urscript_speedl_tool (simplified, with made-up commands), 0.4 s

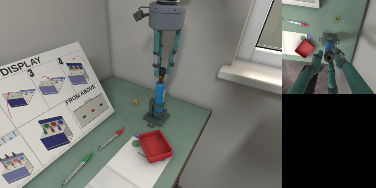R 73 267 539, -1 100 0, -28 0 96, 35. Base. Camera 1258, 1 56 83, 100 -2 0

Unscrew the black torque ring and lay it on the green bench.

speedl(in_tool([0.000, 0.000, -0.002, -0.01, -0.02, 1.80]), a=5)
rq_move(186)
set_base([0.000, 0.000, 0.000])
